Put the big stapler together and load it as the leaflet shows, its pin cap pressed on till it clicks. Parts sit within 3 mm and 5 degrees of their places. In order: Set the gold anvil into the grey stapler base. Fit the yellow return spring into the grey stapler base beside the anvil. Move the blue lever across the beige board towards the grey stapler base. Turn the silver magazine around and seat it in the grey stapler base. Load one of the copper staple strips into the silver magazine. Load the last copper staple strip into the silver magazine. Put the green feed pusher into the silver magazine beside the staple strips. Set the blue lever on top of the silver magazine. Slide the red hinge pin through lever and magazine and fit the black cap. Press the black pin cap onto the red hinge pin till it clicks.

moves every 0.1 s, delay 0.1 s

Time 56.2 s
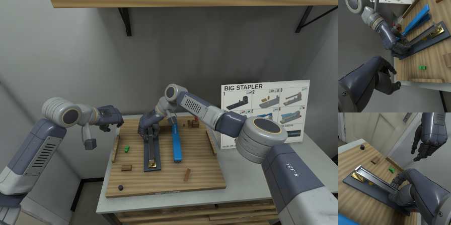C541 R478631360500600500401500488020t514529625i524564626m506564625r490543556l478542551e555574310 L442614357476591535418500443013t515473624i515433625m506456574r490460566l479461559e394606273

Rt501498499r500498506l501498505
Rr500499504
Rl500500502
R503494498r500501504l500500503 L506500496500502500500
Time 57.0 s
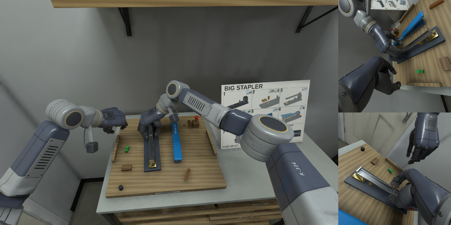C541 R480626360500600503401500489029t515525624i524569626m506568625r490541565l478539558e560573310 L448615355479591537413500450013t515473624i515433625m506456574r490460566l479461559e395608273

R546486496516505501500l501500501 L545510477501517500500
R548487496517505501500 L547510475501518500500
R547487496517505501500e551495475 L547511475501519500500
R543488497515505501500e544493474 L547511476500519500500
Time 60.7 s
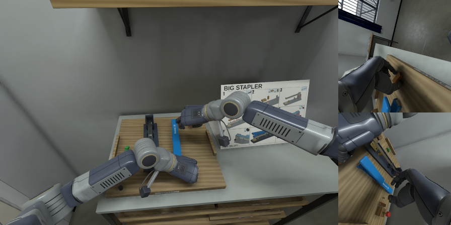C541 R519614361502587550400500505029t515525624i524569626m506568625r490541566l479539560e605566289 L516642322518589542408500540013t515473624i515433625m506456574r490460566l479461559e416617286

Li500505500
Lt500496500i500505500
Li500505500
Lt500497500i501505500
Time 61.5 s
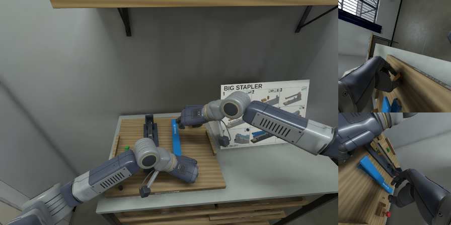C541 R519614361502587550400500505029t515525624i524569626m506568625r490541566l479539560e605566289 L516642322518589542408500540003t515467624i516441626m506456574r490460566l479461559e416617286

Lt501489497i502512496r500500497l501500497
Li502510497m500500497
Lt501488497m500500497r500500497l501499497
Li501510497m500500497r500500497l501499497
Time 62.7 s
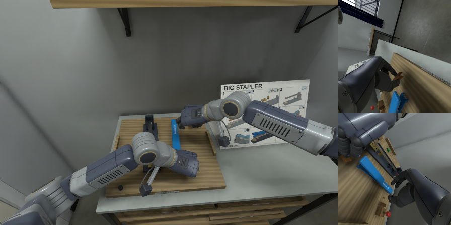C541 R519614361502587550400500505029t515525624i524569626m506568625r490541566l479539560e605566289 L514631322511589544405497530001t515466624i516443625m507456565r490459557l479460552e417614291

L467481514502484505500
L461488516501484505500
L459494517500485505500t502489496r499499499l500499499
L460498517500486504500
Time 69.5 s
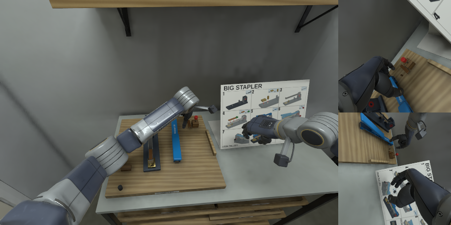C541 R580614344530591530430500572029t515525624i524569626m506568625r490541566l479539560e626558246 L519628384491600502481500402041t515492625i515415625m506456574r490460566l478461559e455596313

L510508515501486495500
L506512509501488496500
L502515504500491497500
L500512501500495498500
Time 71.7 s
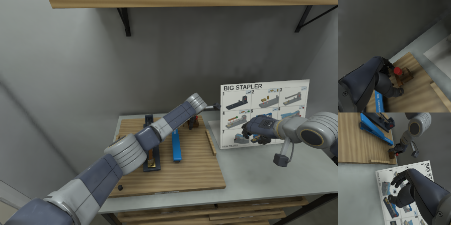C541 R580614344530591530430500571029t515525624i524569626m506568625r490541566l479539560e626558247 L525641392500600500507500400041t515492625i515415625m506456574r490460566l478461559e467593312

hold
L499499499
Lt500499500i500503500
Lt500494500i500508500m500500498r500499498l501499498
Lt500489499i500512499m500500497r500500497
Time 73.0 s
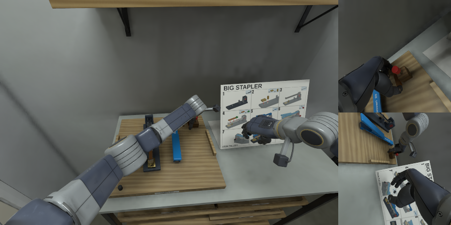C541 R580614344530591530430500571029t515525624i524569626m506568625r490541566l479539560e626558247 L525642392500600500507500400029t515485624i515425625m506456567r490460559l479459554e468594311

L499486492m500500497r500499498l500499498
L500488482500499500500e490504501
L501494471
L502497464m500499499r499499499l500500499
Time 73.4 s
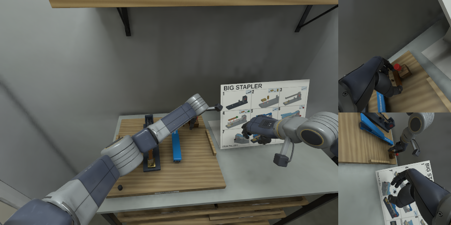C541 R580614344530591530430500571029t515525624i524569626m506568625r490541566l479539560e626558247 L525638386500600500508500400029t515485624i515425625m506456564r490459557l478458552e465594312

L503496462
L502498464
R499499499 L501500469
L500504480
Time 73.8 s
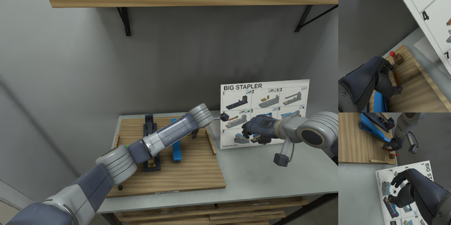C541 R580614344530591530430500571029t515525624i524569626m506568625r490541566l479539560e626558247 L526637371500600500508500400030t515485624i515425625m506455563r490458556l478458551e460602309

L500507489
L500506494
hold
L499500499
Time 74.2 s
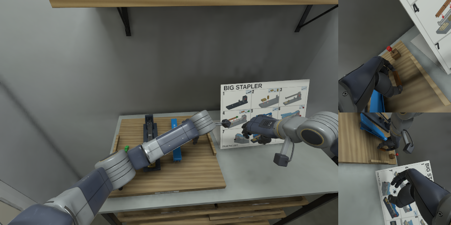C541 R580614344530591530430500571029t515525624i524569626m506568625r490541566l479539560e626558247 L527640367500600500508500400030t515485624i515425625m506455563r490458556l478458551e459605307

hold
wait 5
L499501499
L499504500500499500500
L499505501
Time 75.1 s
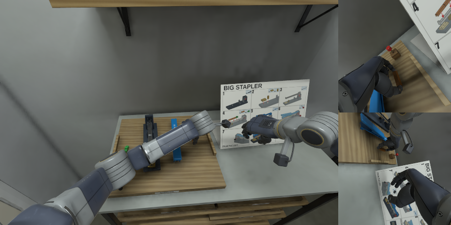C541 R580614344530591530430500571029t515525624i524569626m506568625r490541566l479539560e626558247 L527640367500600500508500400030t515485624i515425625m506455563r490458556l478458551e459605307

L499504501
L499502500499500500500
hold
hold
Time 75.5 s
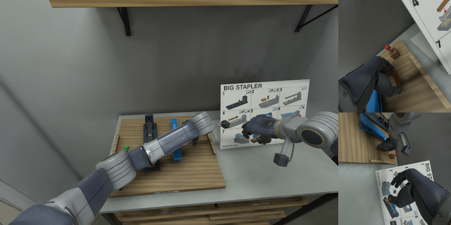C541 R580614344530591530430500571029t515525624i524569626m506568625r490541566l479539560e626558247 L527642367499600499509499400030t515485624i515425625m506455563r490458556l478458551e459606306

Lt501491499i501509499r500499500
Lt500497500i500503500
Lt500501500i500499500r500501500
Lt500502500i500498500r500501500
Lt500503500i500497500
Lt500504500i500496500
Lt500506500i500492500m500501505r500500503l501501504
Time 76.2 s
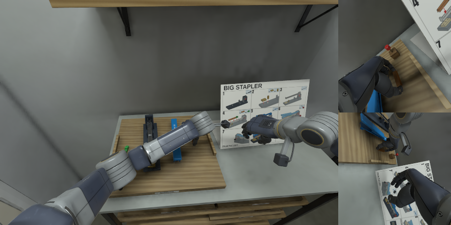C541 R580614344530591530430500571029t515525624i524569626m506568625r490541566l479539560e626558247 L527642367499600499509499400034t515488624i515422626m506455563r490458556l478458551e459605307

Lt500504500i500494500m500502507r500501504l500501503
Lt500502500m500501509r500501508l501502506
Li500499500m500500506l500501503
L499498499t500495500i500504500m500499505r500500505l501501505
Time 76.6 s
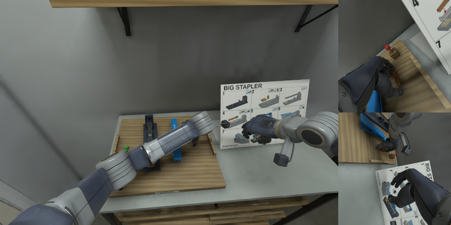C541 R580614344530591530430500571029t515525624i524569626m506568625r490541566l479539560e626558247 L527642367499600499509499400041t515492624i515415626m506457571r490460562l478460556e459605307

L499490499500501500500t500487500i500511500
L499482499500503501500t500488500i500511500
L499484499501507503500t500490500i500512500e497491506
L500492498500512504500t500491500i500506500
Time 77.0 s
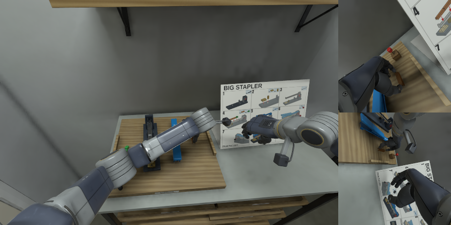C541 R580614344530591530430500571029t515525624i524569626m506568625r490541566l479539560e626558247 L527637367498600499505499400025t515481624i515425626m506456574r490459566l479461559e459604307

L500496498500515505500i500506500
L500497498501517505500t500497500i500504500
L500497499501518506500t500498499i500505499
L500498498501518506500t501490498i501513497m500500498r500500498l500500499
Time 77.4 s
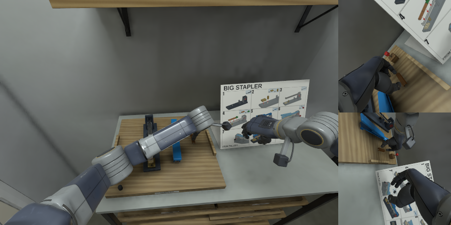C541 R580614344530591530430500571029t515525624i524569626m506568625r490541566l479539560e626558247 L527636367490599501482500402015t515474625i515432626m506456574r490459566l479461559e457603309

L500497498502517505500t500499500i500501500m500501500r500501500l500500501
L499498497502517505500m500500501r500500501
L500498497503518505500i499494501m500500501r500500501l500500501
L500498498503518505500
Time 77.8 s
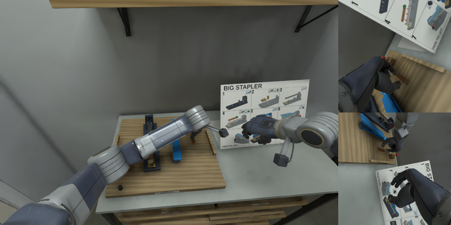C541 R580614344530591530430500571029t515525624i524569626m506568625r490541566l479539560e626558247 L527635367482598508457499410011t515472624i515435625m506457575r490460566l478461560e454602309

L499498498503517505500e490496503
L499497497503517504500
L499497497504517504500
L499498497504517504500
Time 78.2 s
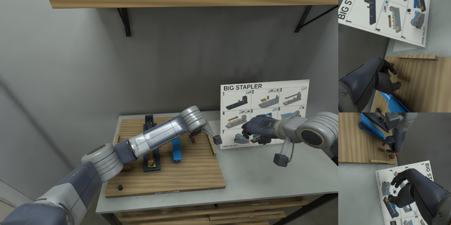C541 R580614344530591530430500571029t515525624i524569626m506568625r490541566l479539560e626558247 L527634366479596518435500424013t515473624i515434625m506456575r490460566l478461560e449602310

L499498497504518504500
L499498498505518503500
L499498498505517503500
L498498497505517503500
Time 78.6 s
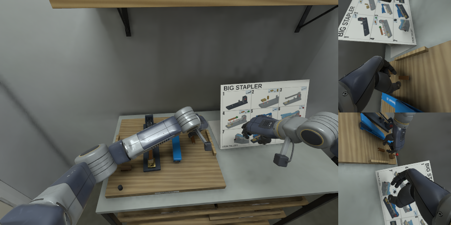C541 R580614344530591530430500571029t515525624i524569626m506568625r490541566l479539560e626558247 L527634366480593530417500444013t515473624i515434625m506456574r490460566l478461560e445602310

L498497497505517502500
L498498497505518502500e487498500
L498498498506517502500
L498497498506516501500
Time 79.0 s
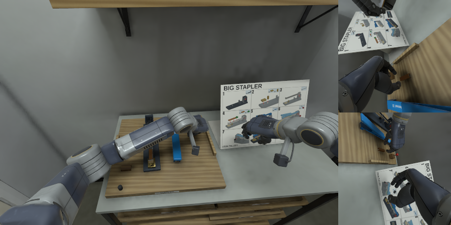C541 R580614344530591530430500571029t515525624i524569626m506568625r490541566l479539560e626558247 L527633366486589542405500468013t515473624i515434625m506456574r490460566l478461560e439602310

L498498497505515501500
L498500498504513501500
L499505498502509500500
L499509499501505500500
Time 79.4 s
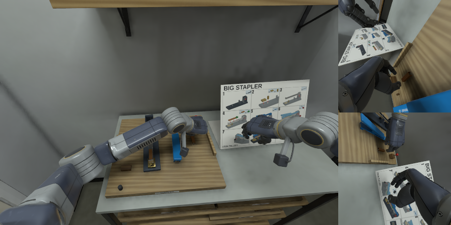C541 R580614344530591530430500571029t515525624i524569626m506568625r490541566l479539560e626558247 L527632366494586551401500489013t515473624i515434625m506456574r490460566l478461560e435602309

L498506499501503500500
L498502499
L499500499
hold
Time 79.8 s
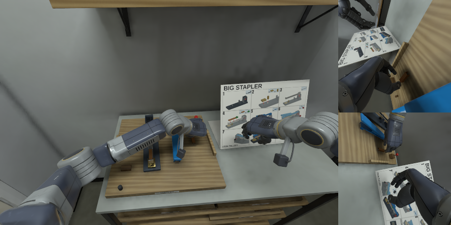C541 R580614344530591530430500571029t515525624i524569626m506568625r490541566l479539560e626558247 L527635365496585552400500493013t515473624i515434625m506456574r490460566l478461560e433603308

hold
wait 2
L499507500
L499515501
L499517500
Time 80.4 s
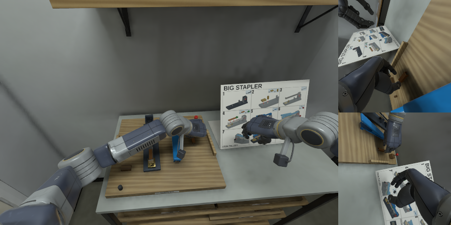C541 R580614344530591530430500571029t515525624i524569626m506568625r490541566l479539560e626558247 L527637366496585552400500492013t515473624i515434625m506456574r490460566l478461560e434604308

L499513499e500503498
L499507499e499500500
hold
hold
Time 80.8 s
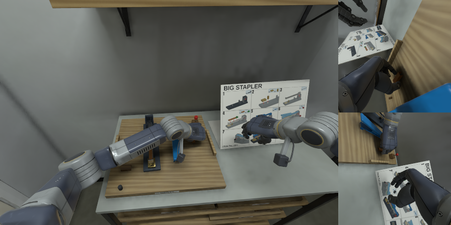C541 R580614344530591530430500571029t515525624i524569626m506568625r490541566l479539560e626558247 L527642366496585552400500493013t515473624i515434625m506456574r490460566l478461560e434605306

Lt500495500i500503500
Lt500494500i500504500
hold
Lt500495500i500504500
Lt500496500i500504500
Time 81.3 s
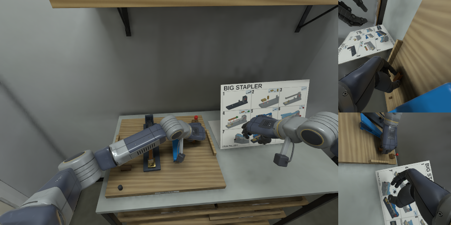C541 R580614344530591530430500571029t515525624i524569626m506568625r490541566l479539560e626558247 L527642366496585552400500493006t515468624i515437625m506457574r490460566l478461560e434605306

Lt500496500i501504500
L499500499t500499500i501505500
Lt500496499i500504499l501500499
Lt501492497i501507497m500500497r500500497l501500497
Lt501488496i501510496
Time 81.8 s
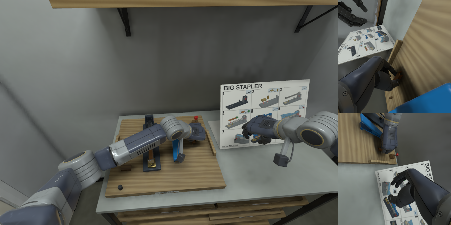C541 R580614344530591530430500571029t515525624i524569626m506568625r490541566l479539560e626558247 L527642366496585552400500493002t515465625i516440626m506457574r490460566l478461560e434605306

Lm500500497r500500497
Li502511497m500500497r500500497l501500497
Lm500500497
Lm500500497r500500497
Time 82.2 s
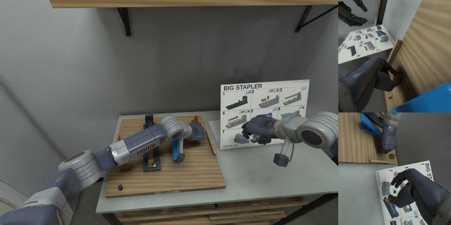C541 R580614344530591530430500571029t515525624i524569626m506568625r490541566l479539560e626558247 L527642366496585552400500492000t515464624i516441625m506456570r490460562l479461556e434605306

Lm500500497r500500497l500500498
L499498499
L498489499m500500497r500499497l500499498
L496478498500500501500
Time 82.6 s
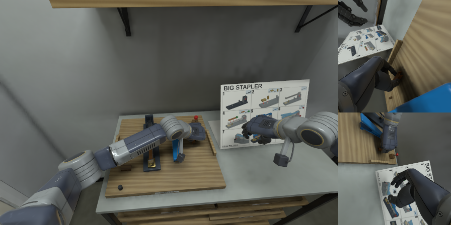C541 R580614344530591530430500571029t515525624i524569626m506568625r490541566l479539560e626558247 L527641366496585552400500493001t515464624i516441625m506456567r490460559l479461553e434605306

L488472495500499503500m500500497l500499498
L478470492500499504500
L465475487499500504500m500499498r500499499l500499499
L455482484499500504500e467496491
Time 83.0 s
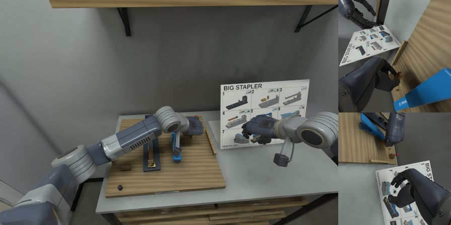C541 R580614344530591530430500571029t515525624i524569626m506568625r490541566l479539560e626558247 L520630364492585552400496492001t515464624i516441625m506456564r490459557l478459551e430601308

L450489482499499504500e464499485
L449492482499499505500t502489496m500500499r499499499e465501482
L450493482499499505500e466501479
L451493482499499505500e468500478
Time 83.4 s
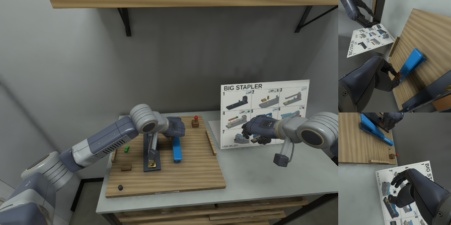C541 R580614344530591530430500571029t515525624i524569626m506568625r490541566l479539560e626558247 L499625356486585551401489491001t515464624i516441625m506455563r490458556l478459551e415601302

L456494484499500504500e472500478
L463496486499500503500e478500481
L474502490499500503500
L485507494
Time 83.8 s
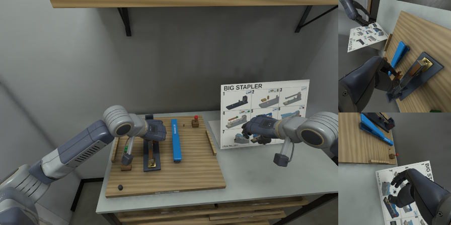C541 R580614344530591530430500571029t515525624i524569626m506568625r490541566l479539560e627558247 L481623350482584550402484491001t515464624i516441625m506455562r490458556l478459551e403602292

L494506497
L497502499
hold
hold
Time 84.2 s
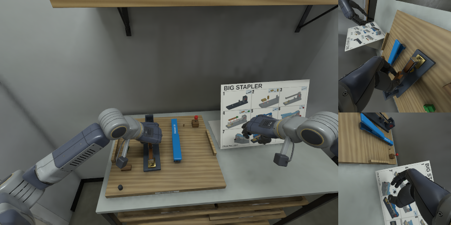C541 R580614344530591530430500571029t515525624i524569626m506568625r490541566l479539560e626558247 L479625349481585550402483491001t515464624i516441625m506455562r490458556l478459551e400603288

L500500499500499500500
hold
hold
hold
hold
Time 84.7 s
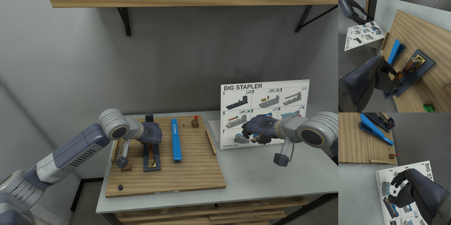C541 R580614344530591530430500571029t515525624i524569626m506568625r490541566l479539560e626558247 L479625349480585550402483490001t515464624i516441625m506455562r490458556l478459551e401603289

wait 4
L500503500501501498500
L499506500502501496500
L499507500501500496500
L500505499
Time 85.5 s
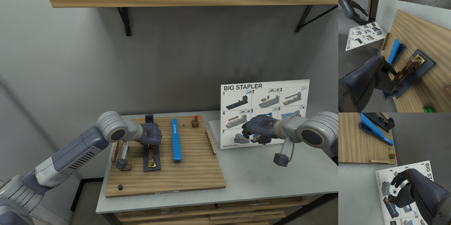C541 R580614344530591530430500571029t515525624i524569626m506568625r490541566l479539560e626558247 L479627349484584551401487491001t515464624i516441625m506455562r490458556l478459551e400605286

L499504499
L500504499t502490497i501511496r500499500
hold
L501501499
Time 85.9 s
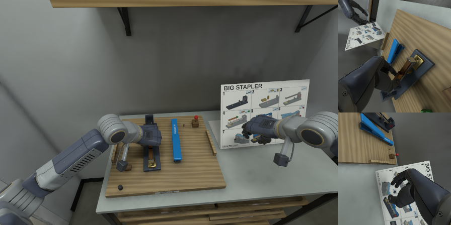C541 R580614344530591530430500571029t515525624i524569626m506568625r490541566l479539560e626558247 L479629350485585551401488490001t515464624i516441625m506455562r490457556l478459551e400607284

L501500499
L501501499500500497500
L498501499501500492500
L496501498502500488500
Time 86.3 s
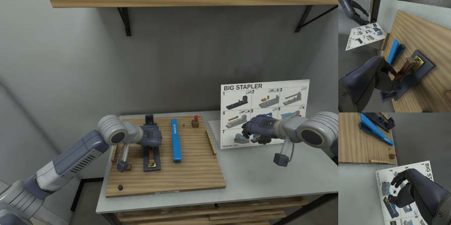C541 R580614344530591530430500571029t515525624i524569626m506568625r490541566l479539560e626558247 L479629350487585551401491491001t516464624i516441625m507455562r490457556l478459551e401607284

L496500497502500489500
L497500497501500493500
hold
L500500499500500499500
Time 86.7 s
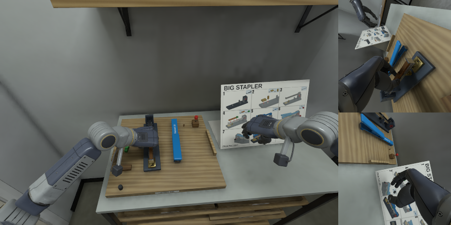C541 R580614344530591530430500571029t515525624i524569626m506568625r490541566l479539560e627558247 L479629349499585553401504490001t516464624i516441625m507455562r490457556l478459551e400613274

hold
hold
Lt501492498i501508497
Lt500497499i500503499
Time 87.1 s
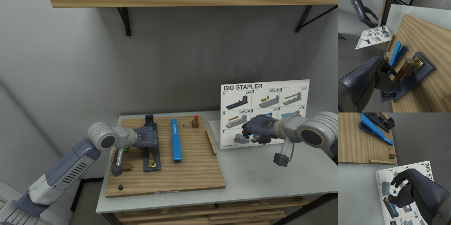C541 R580614344530591530430500571029t515525624i524569626m506568625r490541566l479539560e626558247 L479629349499585553401505490001t516464624i516441625m507455562r490457556l478459551e400613274

L499500499t500501500i500499500
Lt500502500i500498500
Lt500503500i499497500
Lt500504500i499496500
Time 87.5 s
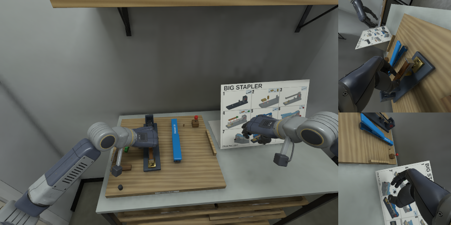C541 R580614344530591530430500571029t515525624i524569626m506568625r490541566l479539560e626558247 L479630349499585553401505490004t515467624i516439625m507455562r490457556l478459551e400613274

Lt500504500i499496500m500501505r500502503l500500503
Li500497500m500501504r500503504l500501503
Lt500502500m500501508r500502506l501502506
hold
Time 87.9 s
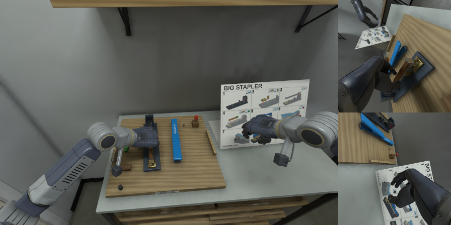C541 R580614344530591530430500571029t515525624i524569626m506568625r490541566l479539560e626558247 L479630349499585553401505490010t515471624i515435625m507456566r490460559l478459554e400613274

L499498499t500502500i500499500m500500504l500500503
L497491499500501500500t500502500m500500502r500500502l500500502
L492485500500502500500m500500502r500500502l500500502
L480490501499504501500m500500502r500500502
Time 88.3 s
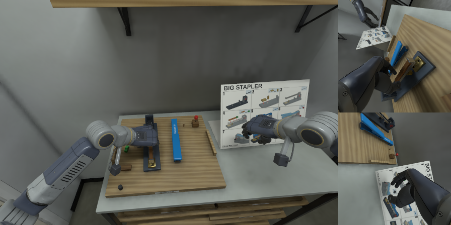C541 R580614344530591530430500571029t515525624i524569626m506568625r490541566l479539560e626558247 L478627349500585553400505491012t515472624i515434625m507457571r490460563l478460558e400613274

L468500502497507502500m500500502r500500502
L459507504497510502500e485489488
L456510504497510502500e487490488
L460510503497509502500e490492492
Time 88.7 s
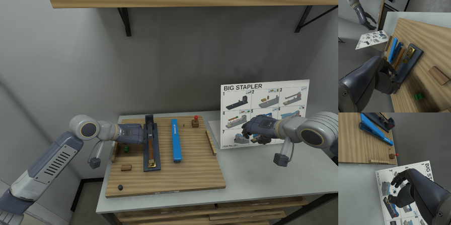C541 R580614344530591530430500571029t515525624i524569626m506568625r490541566l479539560e626558247 L463628350503587549400502503012t515473624i515433625m507457573r490460566l478461559e394609271

L467509502497508501500
L478510502498505501500
L488512501499503501500
L495508499
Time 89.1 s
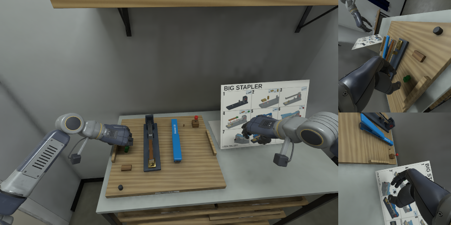C541 R580614344530591530430500571029t515525624i524569626m506568625r490541566l479539560e627558247 L451633351507589546401501513012t515473624i515433625m507457573r490460566l478461559e391607268

L498503499
L500500499
hold
hold
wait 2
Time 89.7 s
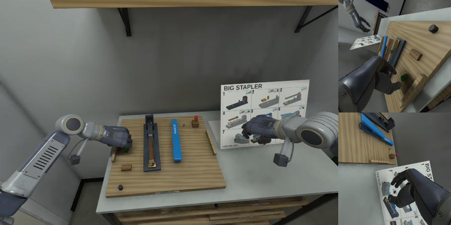C541 R580614344530591530430500571029t515525624i524569626m506568625r490541566l479539560e627558247 L451634351506589546401500513012t515473624i515433625m507457573r490460566l478461559e392607268

L500507500
L500515500
L500517500
L500514499
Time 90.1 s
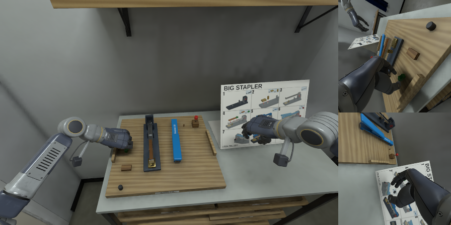C541 R580614344530591530430500571029t515525624i524569626m506568625r490541566l479539560e627558247 L451639352506589546401500513012t515473624i515433625m507457573r490460566l478461559e393609267

L500507499
L500502499
hold
Lt500496500i500505500
hold
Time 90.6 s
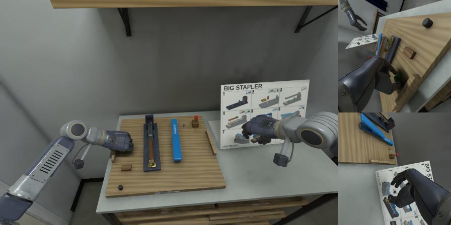C541 R580614344530591530430500571029t515525624i524569626m506568625r490541566l479539560e627558247 L451642352506589546401500513012t515473624i515434625m507457573r490460566l478461559e394611266

Lt500496500i500505500
Lt500496500i501505500
Lt500496500i501505500
Lt500496500
